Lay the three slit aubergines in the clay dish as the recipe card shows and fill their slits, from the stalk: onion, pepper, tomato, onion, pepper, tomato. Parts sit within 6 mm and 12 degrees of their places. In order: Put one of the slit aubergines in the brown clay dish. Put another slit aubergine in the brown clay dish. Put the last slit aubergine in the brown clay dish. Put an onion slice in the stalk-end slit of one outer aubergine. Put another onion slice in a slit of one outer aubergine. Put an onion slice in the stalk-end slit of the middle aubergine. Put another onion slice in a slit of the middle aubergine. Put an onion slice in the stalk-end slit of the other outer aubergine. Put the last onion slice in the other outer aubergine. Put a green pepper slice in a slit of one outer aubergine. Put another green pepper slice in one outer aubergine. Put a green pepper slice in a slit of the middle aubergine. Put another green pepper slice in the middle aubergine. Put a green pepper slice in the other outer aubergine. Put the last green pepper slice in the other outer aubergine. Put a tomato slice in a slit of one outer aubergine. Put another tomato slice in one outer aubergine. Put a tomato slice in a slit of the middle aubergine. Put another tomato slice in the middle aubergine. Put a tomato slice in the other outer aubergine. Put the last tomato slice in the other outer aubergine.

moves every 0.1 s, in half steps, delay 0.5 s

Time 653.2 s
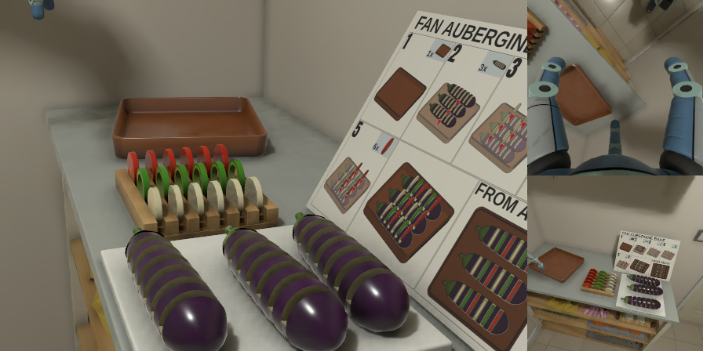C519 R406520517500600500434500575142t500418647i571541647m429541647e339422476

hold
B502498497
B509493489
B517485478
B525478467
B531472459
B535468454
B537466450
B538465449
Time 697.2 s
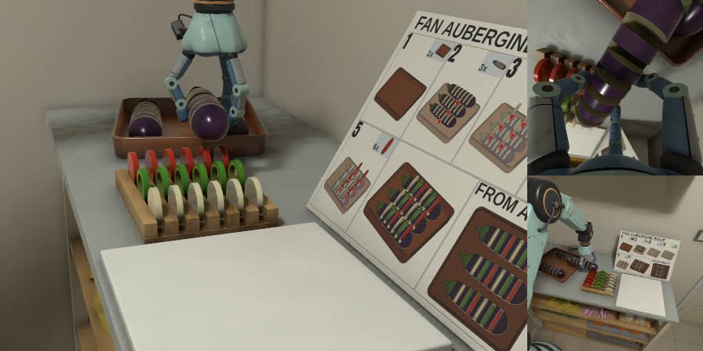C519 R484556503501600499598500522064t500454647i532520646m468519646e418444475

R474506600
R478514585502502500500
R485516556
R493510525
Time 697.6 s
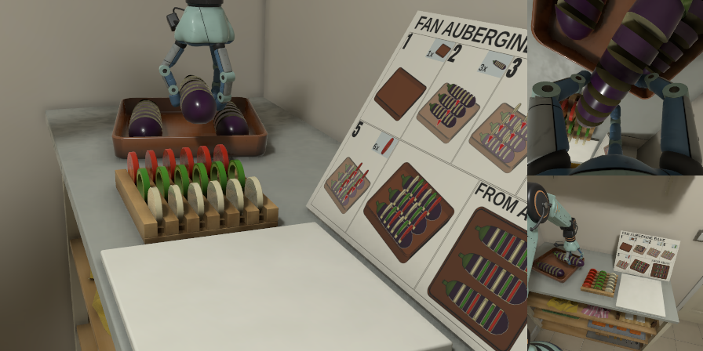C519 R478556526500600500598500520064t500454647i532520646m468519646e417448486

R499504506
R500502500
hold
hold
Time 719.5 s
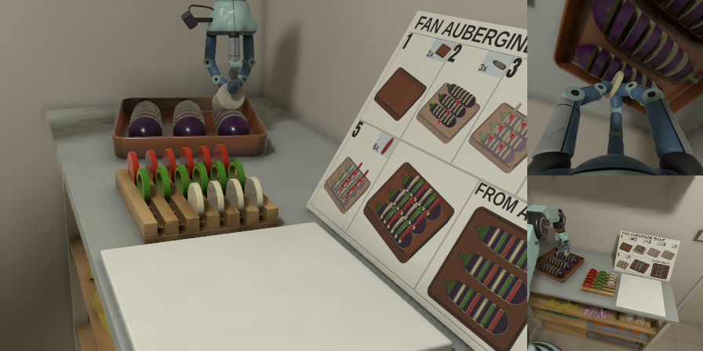C519 R488557549501600490481510598004t500487646i507506645m494506645e424473502

R498504502t500495500i509503502m490503501
Rt500495500i510504502m489504502
R500500500t500495500i510504502m490504502
Rt500498500i507503501m496502501
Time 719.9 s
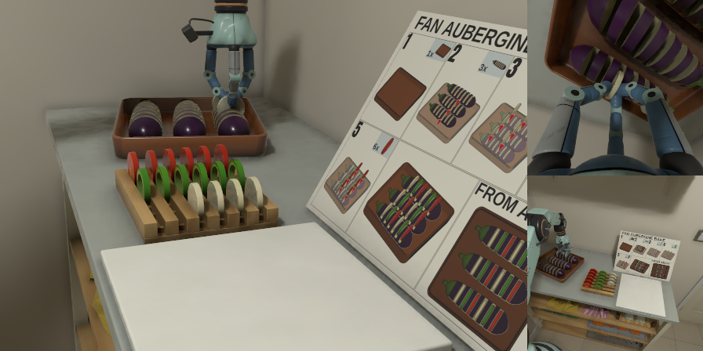C519 R488562549501600490481510598004t500487646i507506645m494506645e424475502

Ri502501500
Ri499500500m501500500
hold
R500486500
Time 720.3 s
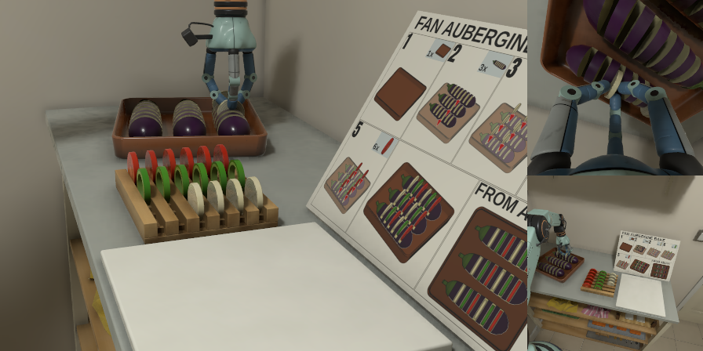C519 R488563550501600490481510598019t500482646i514508646m485509646e424475502

R500468500t500499500i501500500m499501500
R499460480500506500500
R498466452500516500500
R497478426502526500500
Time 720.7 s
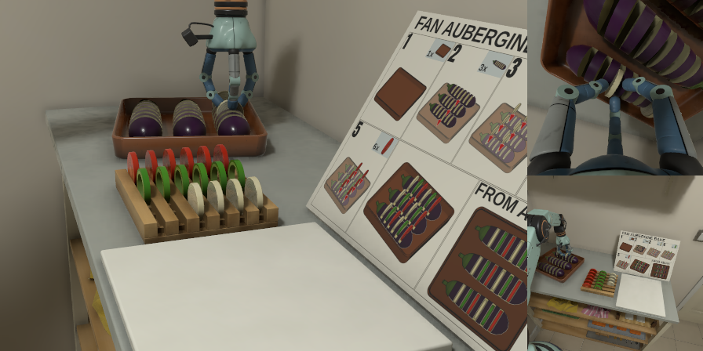C519 R488563550501600490481510598024t500480646i518510646m483510647e424475502

R496490408502534500500
R497498398502538500500
R495500398502540502500
R495500398502540502500
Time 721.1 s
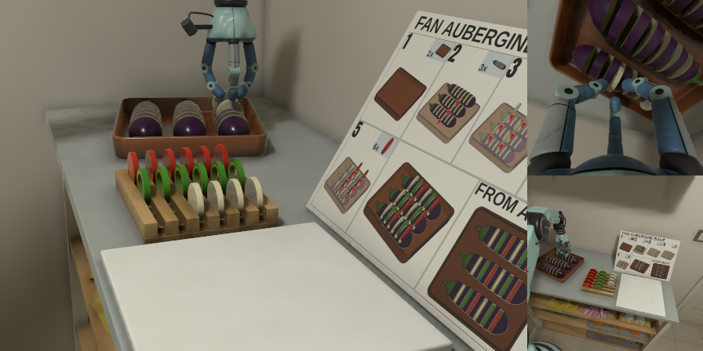C519 R488557547501600490484510598025t500479646i518510647m482511647e423468499

R495498398502538500500
R495498398502538500500
R495500396502540500500
R497500398502540500500
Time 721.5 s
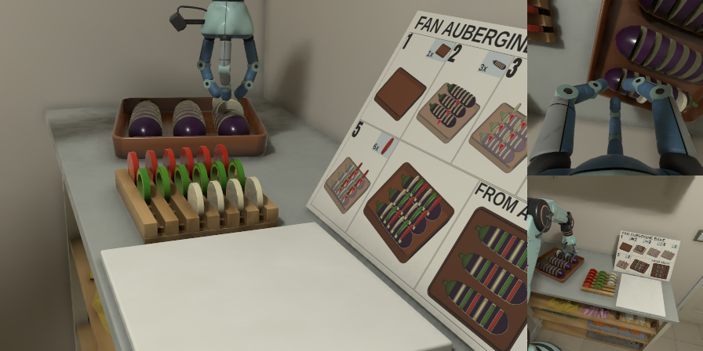C519 R487555526500600492510508599026t500479646i518510647m482511647e422455487

R495500398502538500500
R495498398502538498500
R495498398500538498500
R495500398500538498500
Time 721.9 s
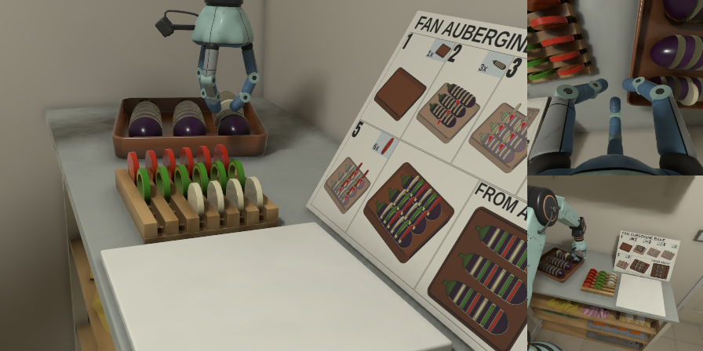C519 R486555504498600495539505592026t500479646i518510647m482511647e421446475

R495500398502540498500
R495500398502540498500
R495502398500538498500
R497510410500534498500
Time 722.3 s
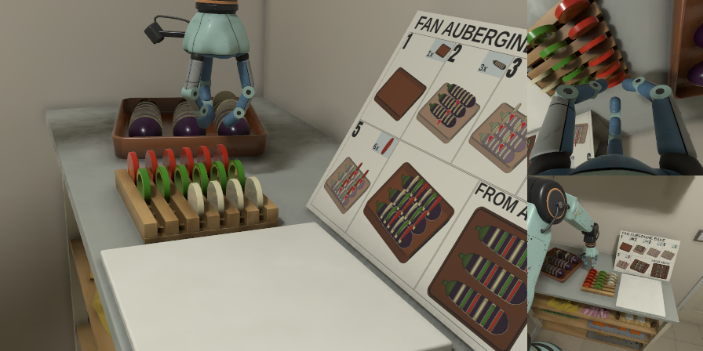C519 R486555482498600498565503576026t500479646i518510647m482511647e419441464

R497522428500530500500
R497522456500520500500
R500514482
hold
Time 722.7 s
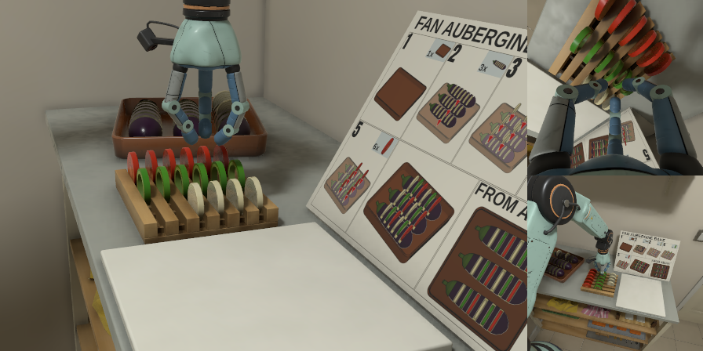C519 R485555459499600500584501554026t500479646i518510647m482511647e418438454

R500502502
hold
hold
R500514502
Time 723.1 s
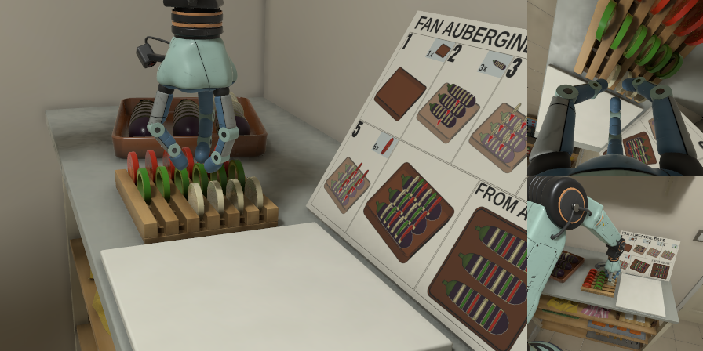C519 R484559446500600501593500537026t500479646i518510647m482511647e419439449

R500526502
R500532502
R500530500t500505500i496498500m505497500
R500524500
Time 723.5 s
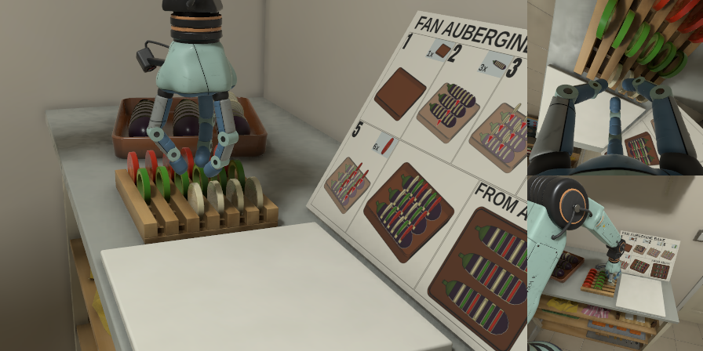C519 R484559446500600500593500537026t500479646i518510647m482511647e419440450

R500516500i496498500
Rt500505500i495498500m505497500
R500504500t500505500i495498500m505497500
Ri495497500m505497500
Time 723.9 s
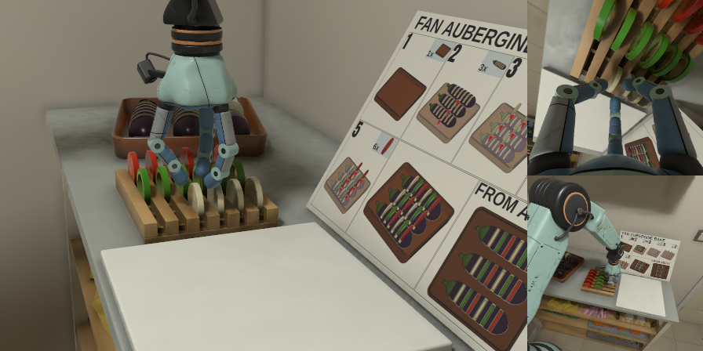C519 R484565446500600500593500538026t500479646i518510647m482511647e423443450

Rt500499500i495497500m500499500
Ri495496499m499499499
Ri494496499
Ri494496499
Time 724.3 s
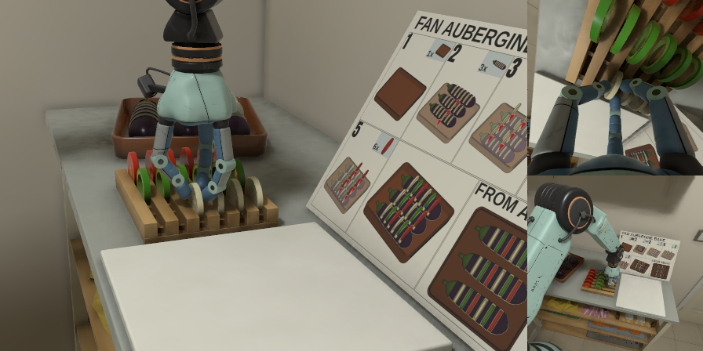C519 R484568446500600500593500538014t500485647i513508647m487508647e424444450

Rt500504498i497497498m504498498
Rt500508497i495495496m508496497
Rt500511495i492493493m512494494
R500498500i491493493m509494495
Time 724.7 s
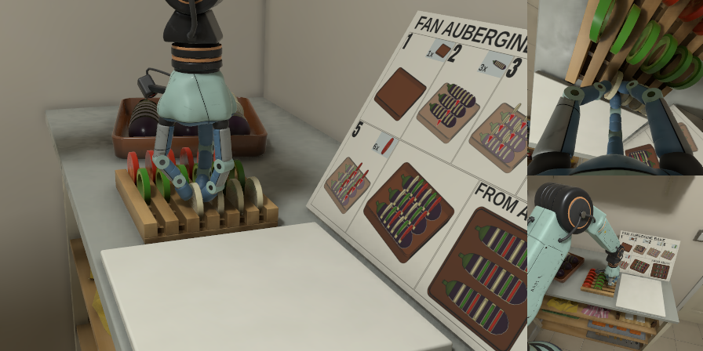C519 R484568446500600500593500538010t500484647i509506647m489507647e424444450

R500490500i491492494m506494496
R500478500i492492494
R500454500
R500432502
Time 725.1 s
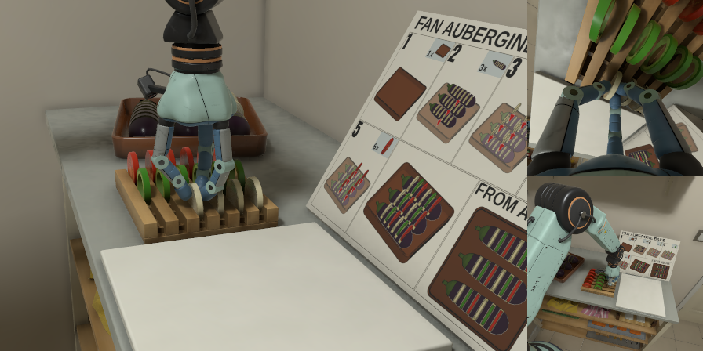C519 R484568446500600500593500538006t500485647i506505647m492506646e424444450

R498426516500494500500
R495434539498488502500
R491458570498478502500
R488480596500470502500i493491494m505493496
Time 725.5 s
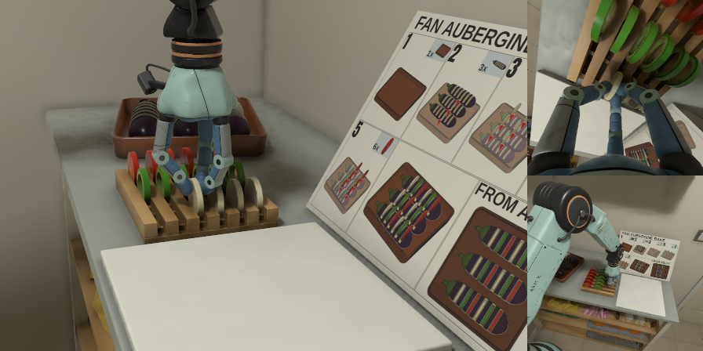C519 R484564446500600500593500538004t500486646i506505646m493505645e421441450

R485494607500466502500
R486498611498464502500i491493494m508495495
R484500611498464502500
R483500609500466502500
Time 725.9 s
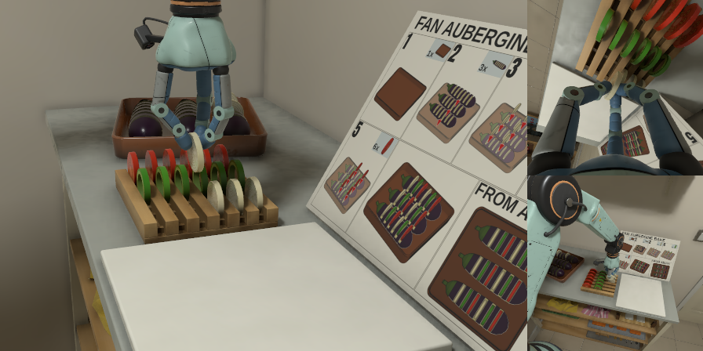C519 R483550452500600500590500544004t500486646i506505646m493505645e414435454

R486500611500466502500
R485500609498466502500
R485502609498464502500
R486502611500464502500
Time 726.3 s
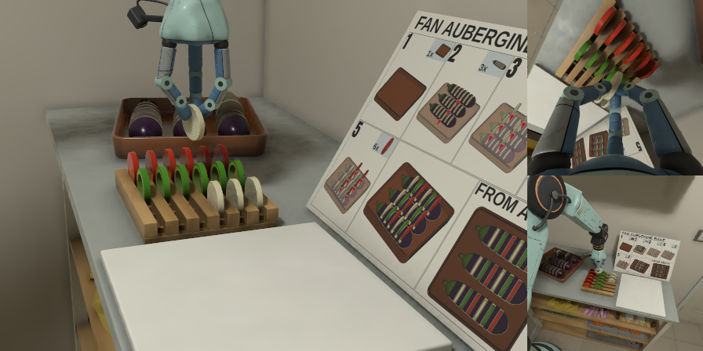C519 R480548475499600498576502565004t500486646i506505646m493505645e412435463

R483500609500466502500
R483500609500466500500
R484500611500466500500
R485500609498466502500
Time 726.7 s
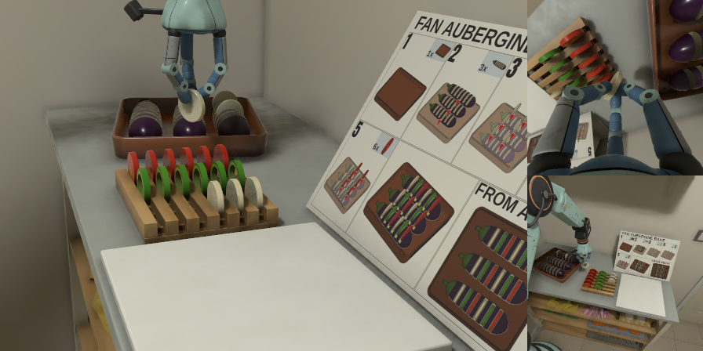C519 R476548499498600496556505583004t500486646i506505646m493505645e412438474

R485502609498464500500
R483502609500464500500
R483502609500466500500
R485504605498466500500
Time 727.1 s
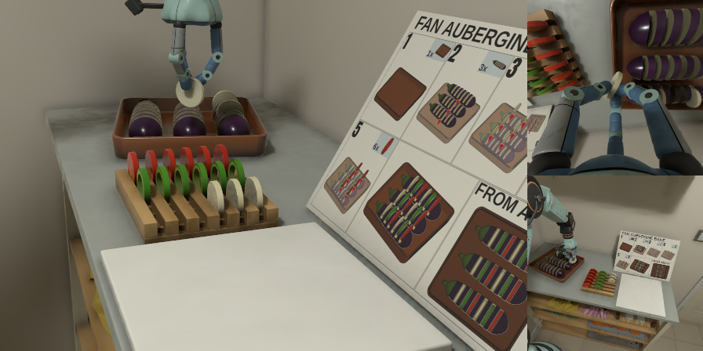C519 R473548523499600494532506595004t500486646i506505646m493505645e412444486

R487516590498470500500
R489526570500476500500
R495522539502486500500
R500512512
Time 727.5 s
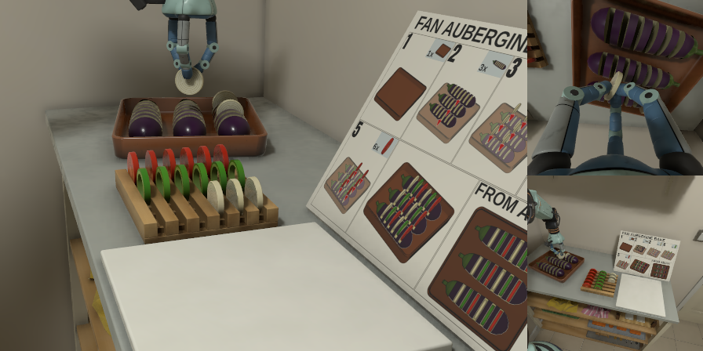C519 R469548547499600492506508600004t500486646i506505646m493505645e412453499

R500504500
hold
Rm507494495
hold
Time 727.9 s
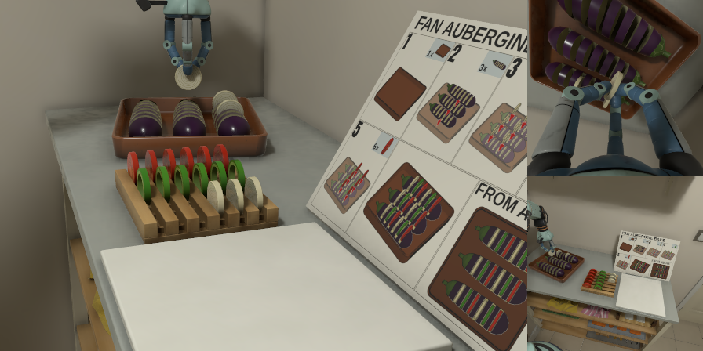C519 R467552565501600491485509598004t500486646i506505646m493505645e412464508

hold
R498508500
R496516502
R496520502498500498500
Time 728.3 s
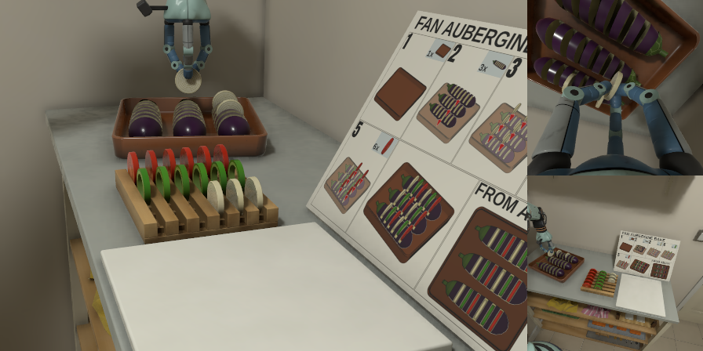C519 R467553565501600492485508598004t500486646i506505646m493505645e412464508

R498522500
R498528500500500500500
R500532500
R500528500
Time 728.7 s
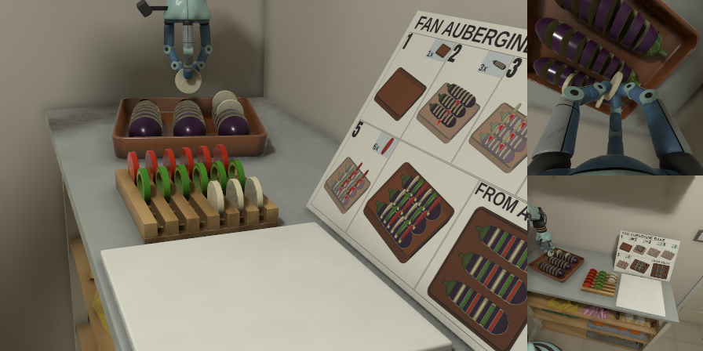C519 R466554566501600492485508598004t500486646i506505646m493505645e412464508

R500520500t500507497i493494496m505495497
R500514500t500502499i498498499m502498499
R500508502t500499500i501501500m499501500
R500504502t500497500i503502500m497502500
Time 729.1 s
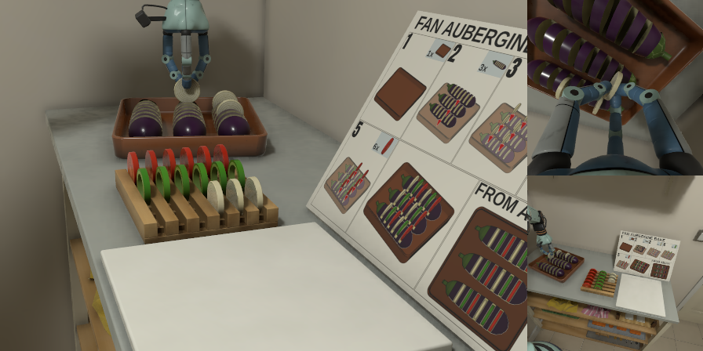C519 R466559566501600491485509598004t500486646i506505646m493505645e413467510

Rt500495500i504502500m496502500
Rt500494500i510505500m493503501
Rt500494500i509504500m493503501
Rt500495500i506502500
